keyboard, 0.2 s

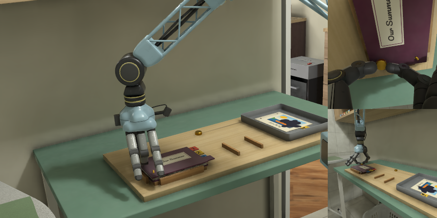R -111 519 1126, 0 100 0, 22 0 -98, 17, tips 0 -23 158, 30 125 157, 0 17 160, -30 126 156. Camera 574, -3 31 95, 100 9 0

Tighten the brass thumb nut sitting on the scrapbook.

> e21 x15
